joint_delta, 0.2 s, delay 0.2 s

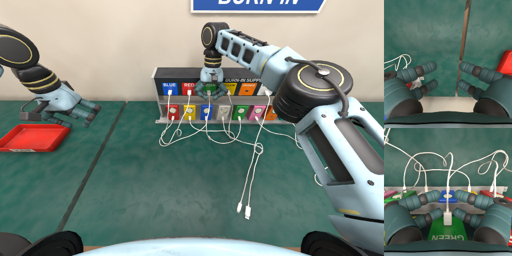R joints 103 3 -102 38 113 -102 -55, 569 -71 177, -17 0 -99, 0 100 0, 19, tips 19 -18 108, 19 17 108, -19 17 108, -19 -17 108. L joints 134 77 -116 113 106 -102 -54, 401 347 210, 0 0 -100, -1 100 0, 34, tips 19 25 110, 19 -25 109, -19 -25 109, -19 25 110. Torso joints 622. Base. Head 0 50. Camera 131 2 517, 64 0 -77, 0 -100 0

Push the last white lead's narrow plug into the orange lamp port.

R527595508698510536588515t500493502i500508501m500508502r500492502 L501502501503500499501501t500500500i500500500m500500500r500500500 B500500500 E500500
